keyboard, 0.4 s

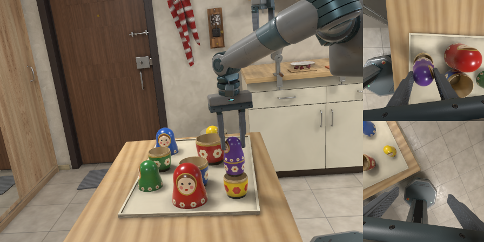R 360 150 1672, 0 100 0, 65 0 76, 128. L 118 420 1076, 0 100 0, -100 0 -6, 51. Base. Camera 1461, -3 29 96, 99 11 0

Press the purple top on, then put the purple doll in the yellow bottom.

L> f50 s1 x10
